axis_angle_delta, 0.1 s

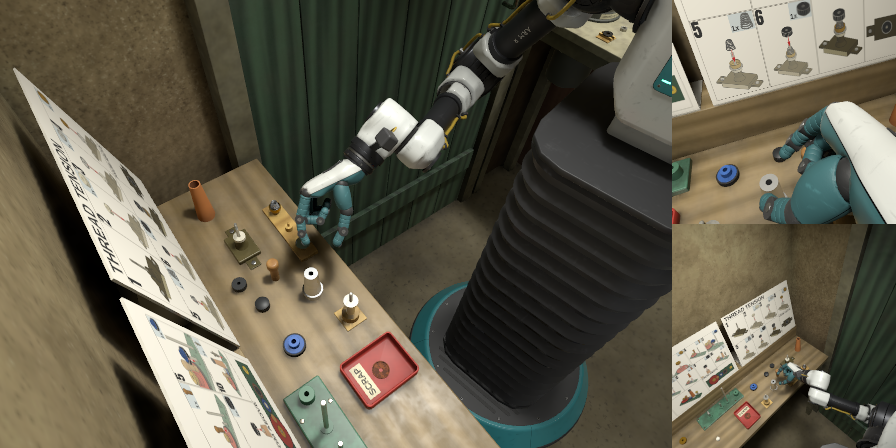R 440 -317 138, 54 45 -71, 71 -70 9, 23, tips 15 21 125, 15 74 126, 7 44 74, -10 40 66, -22 39 59. Base. Camera 727 17 774, -41 -43 -80, -71 71 -1

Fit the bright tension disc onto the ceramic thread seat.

position: -0.7 -2.4 -0.2; rotation: 0.19 -0.08 -0.98 9.2; gripper: 2.3; thumb: 0.0 0.0 0.0; index: 0.0 0.0 0.0; middle: 0.0 0.0 0.0; ring: 0.0 0.0 0.0; little: 0.0 0.0 0.0
base: 0.0 0.0 0.0
